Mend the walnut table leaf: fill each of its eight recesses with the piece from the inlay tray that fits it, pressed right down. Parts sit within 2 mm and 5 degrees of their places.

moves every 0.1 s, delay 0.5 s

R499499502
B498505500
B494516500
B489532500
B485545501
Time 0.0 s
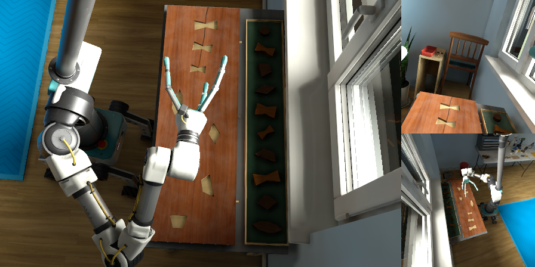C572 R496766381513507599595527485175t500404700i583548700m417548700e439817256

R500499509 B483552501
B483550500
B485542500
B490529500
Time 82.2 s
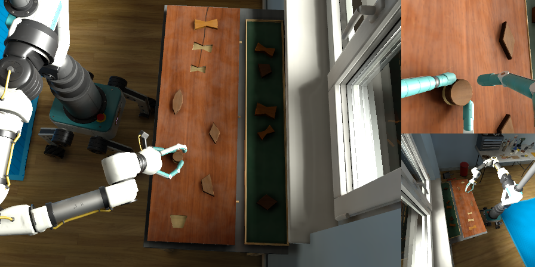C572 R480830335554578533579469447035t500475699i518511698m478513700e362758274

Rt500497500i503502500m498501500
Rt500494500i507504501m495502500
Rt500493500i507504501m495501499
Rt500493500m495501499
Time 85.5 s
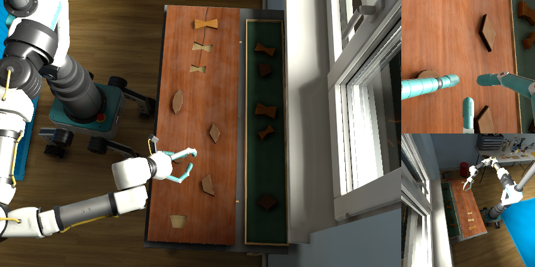C572 R489824330554578533579469447028t500479699i517510699m482511699e367758274

R573501532501500497500
R571505530501500497500e567508529
R565508528
R553511523
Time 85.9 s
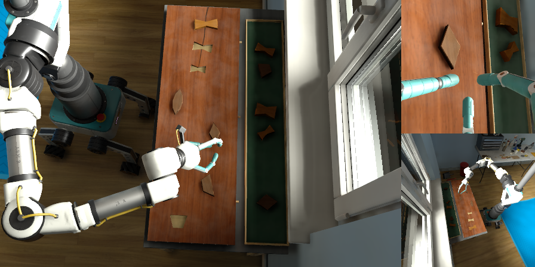C572 R512823339555576535579468447029t500479700i518510699m482510700e389757275

R539510517500500498500
R523507510
R511504505
hold
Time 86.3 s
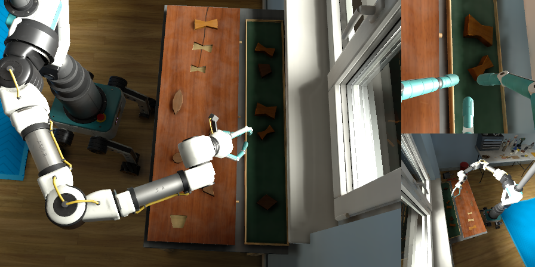C572 R537824349556574537578467447029t500479700i518510700m482511700e414759283

hold
hold
hold
R501501502
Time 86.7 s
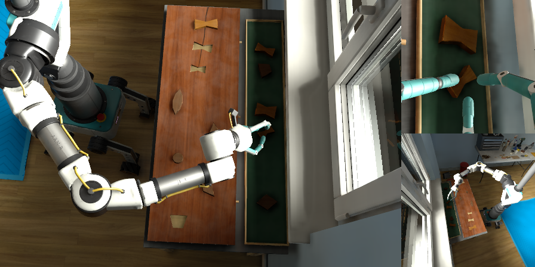C572 R550828354557574537578467447029t500479700i518510700m482511700e427762291

R504504504
R508510506
R510515508500499500500
R510518508
R509518508
R506513506
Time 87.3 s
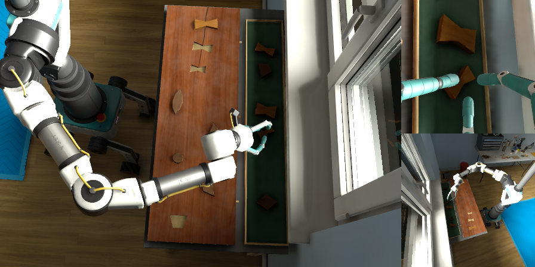C572 R551828354557573537578466447029t500479700i518510700m482511700e428762292

R503508504
hold
R500500501
hold
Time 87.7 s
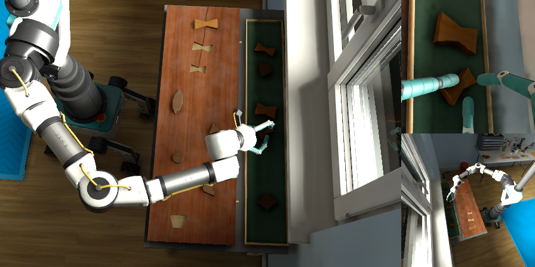C572 R554833356557573538578466447029t500479700i518510700m482511700e431765294

hold
R499500501t500506500i496497500m505497500
hold
Rt500506500i495497500m505497500
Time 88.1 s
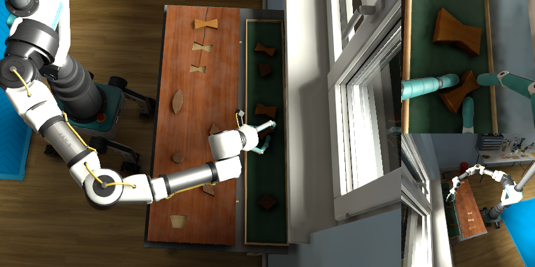C572 R556836358557573538578466448029t500479700i518510700m482511700e433768296

Rt500505500i495498500m505497500
Rt500503499i497499499m503498499
Rt500504498i496498498m505497498
Rt500505499i496498499m506496498
R499498501t500505499m505495498
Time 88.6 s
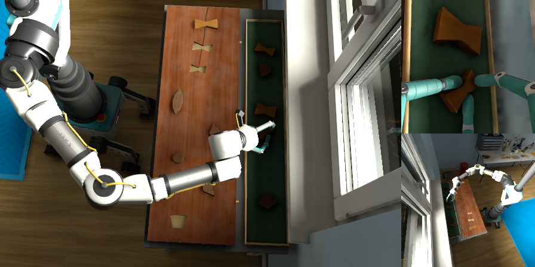C572 R556837357557573538578466448019t500485700i514508700m486508700e433768296

R498496501
R497492500
R492484497
R487475494
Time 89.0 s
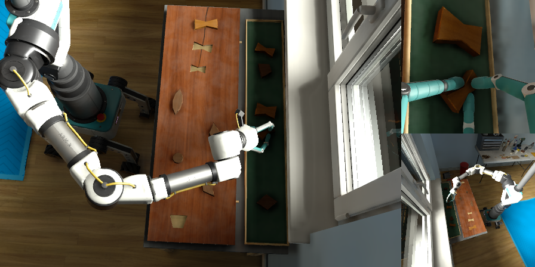C572 R556837357557573538578466448012t500487699i509506698m489508700e433768296

R481468497500501500500
R477467503500502500500
R472473516500505500500m504494498e487475489
R466482527500508500500
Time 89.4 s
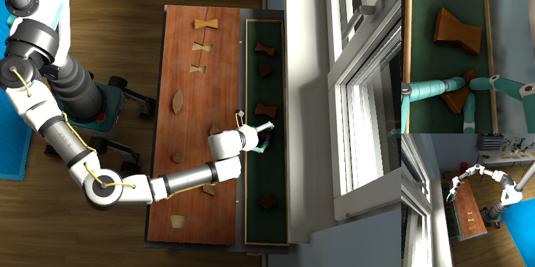C572 R555836357557573538578466447010t500488700i508505698m489508700e433767296

R459490538500512501500
R455496543500515501500
R453498547499517501500
R452499547500519501500
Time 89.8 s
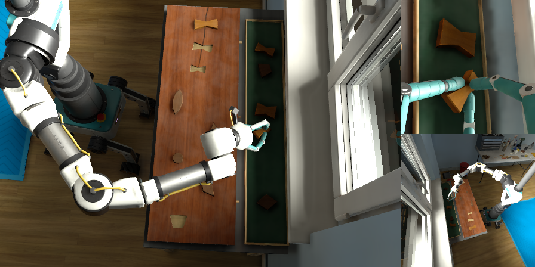C572 R550826356558573537577466446010t500488700i508505698m489508700e428763292

R453498547500519500500
R453498546500520500500
R454498547500519500500
R454499547500519500500
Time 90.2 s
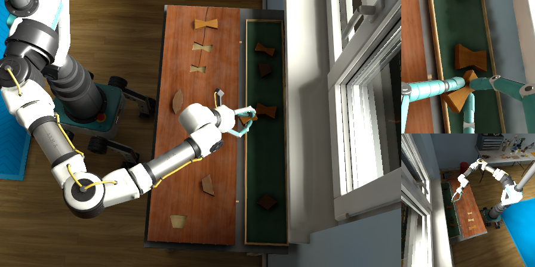C572 R539823366561573530571466438010t500488700i507505698m489508700e426753290

R455501545500519500500e543502542
R457503543500518500500e544504548
R464505536499516500500
R473505528499513500500
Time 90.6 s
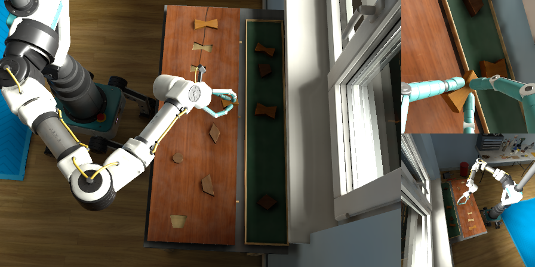C572 R523824380566573517557466425010t500488700i507505698m489508700e431749294

R483504517
R490503509500505500500
R495501504500502500500
hold
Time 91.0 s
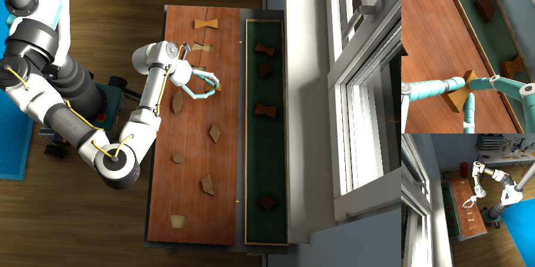C572 R507824396568573501538467414010t500488700i507505698m489508700e445749307

hold
hold
R498500505
R497501510
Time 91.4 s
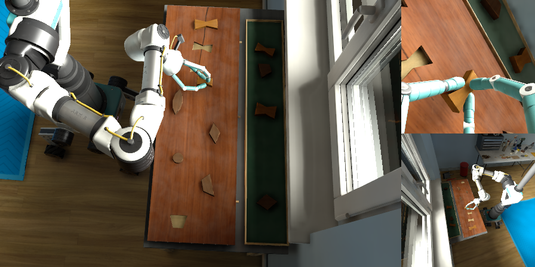C572 R502826401568573494529466410010t500488700i507505698m489508700e454751318

R493503521
R491503530
R488505537500501500500
R488505538
R490507532
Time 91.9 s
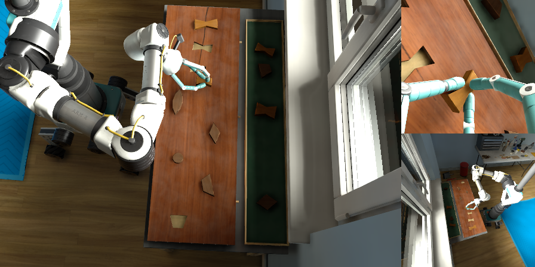C572 R501826401568573494529466410010t500488700i507505698m489508700e454752319

R493507523
R496508512
R497508505
R498507502
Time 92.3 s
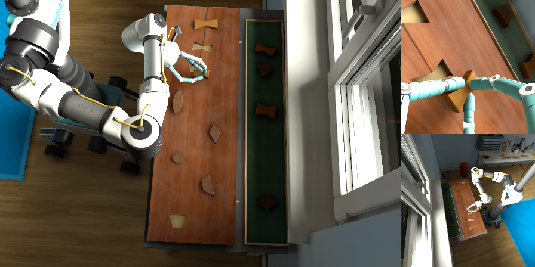C572 R499828411568573494528466410010t500488700i507505698m489508700e459754327

R499506501t500503499m503495499
R499504501t500501500m501498500
R499503501t500499500i501500500m500501500
R499502501t500499500i502501500m499501500
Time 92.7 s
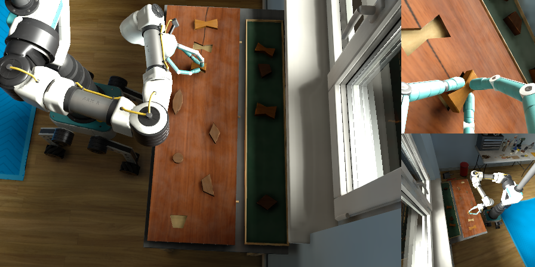C572 R497831418568573493528466410010t500488700i507505698m489508700e463757337

Rt500498499m498501499
Rt500497500i503502500
Rt500493500i506503500m495502499
Rt500492501i506503501m494502500
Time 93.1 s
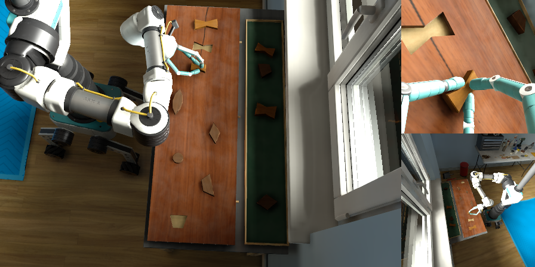C572 R496833418568573494528466410011t500487700i507505698m488508700e463758337

Rt500491501m494501501
R499496501t500490502i504502501m493502501
R499489501t500490501i503502500m493502501
R500484502t500491501m493501501
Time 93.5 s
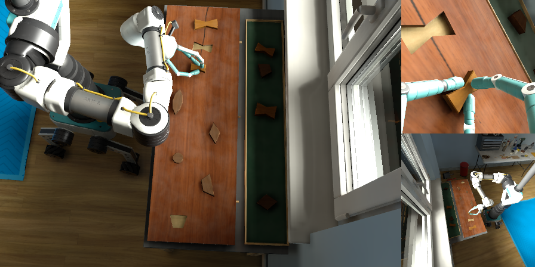C572 R496833418568573494528466410015t500487699i510506698m487509699e463759337

R500481503t500497500m499500500
R501484506t500504500m503499500
R501490510t500505500m504499500
R503497512t500504500m503499500
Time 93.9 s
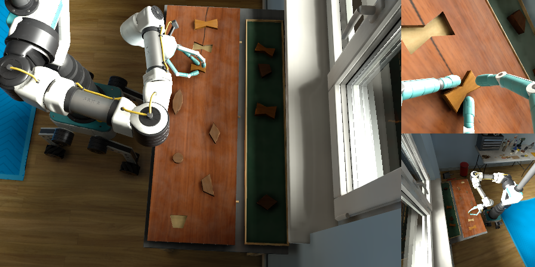C572 R496832418568573494528466410028t500480699i517510699m481511699e463758337

R503503511
R502509509
R500514505
R500514503
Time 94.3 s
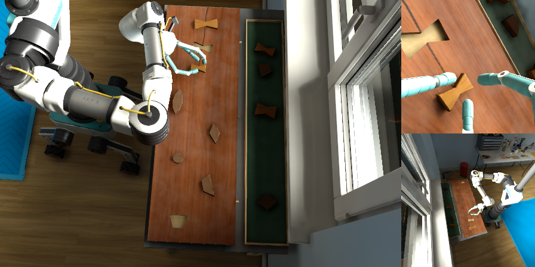C572 R496827419568573494528466410032t500476700i518511699m479512700e463755337

R499509501
hold
Rm494498502
Rm493497502
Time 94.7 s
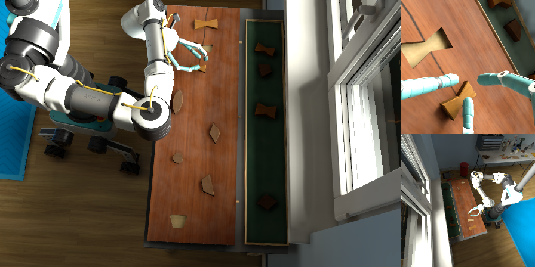C572 R498829422568573494528466410030t500479700i518511699m481511700e464756341

Rm491497503
Rt500499500i501501500m489497503
R500495501m487497503
R501489502m486497503
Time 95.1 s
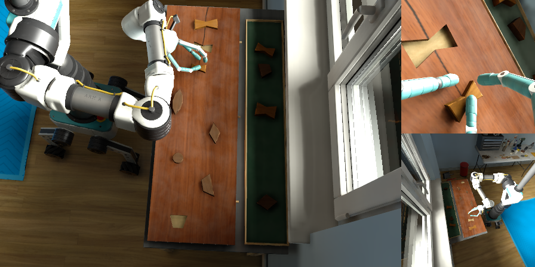C572 R497831422568573493528466410027t500479700i518511699m487513698e465758341

R505482503500501500500m486497503
R511478505500502500500m489498502
R525480510500505500500m497500500
R541485516500507500500m506502499
R557492522500510500500m508502498
R569496526500511499500
R576498528500512499500
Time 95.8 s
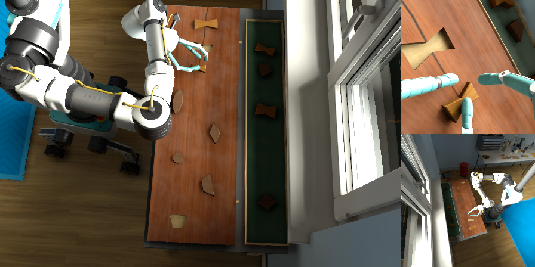C572 R498829422568573493528466410033t500478700i519511699m476509701e465756341

R578500529500511499500
R577503528500511499500
R572507526500509499500
R560509522500507499500
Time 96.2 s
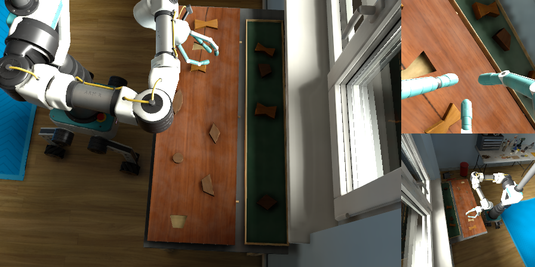C572 R510824426567574489521466408033t500478700i519511699m478511700e466754347

R545510516500504499500
R528507510
R514504506
R505501503
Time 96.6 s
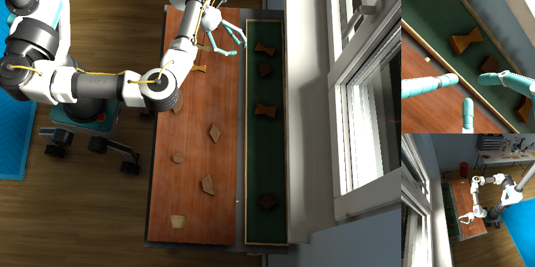C572 R535824434564574479509466406032t500478700i519511699m480511699e469756363

R501500501
hold
hold
hold
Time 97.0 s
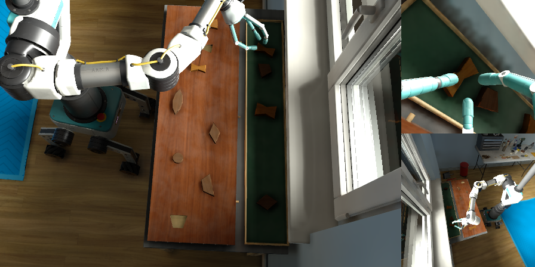C572 R552827440562574474502465406031t500478700i519511699m480511699e469759378

hold
hold
hold
R499499500
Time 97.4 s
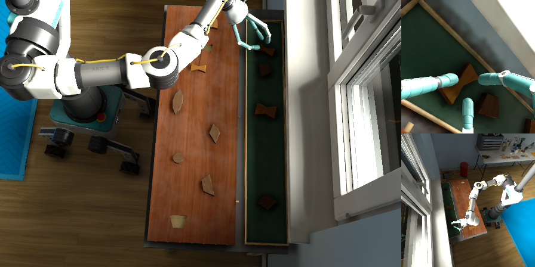C572 R554828440563573475502466406031t500478700i519511699m480511699e469759379

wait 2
R500501499
R502504498
R507510496
R510515495
R511518495
R510518496
R506514497
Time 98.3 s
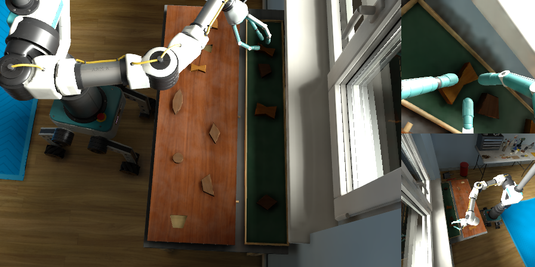C572 R554828440563573475502466406031t500478700i519511699m480511699e469759379

R503508499
R501503499
hold
hold
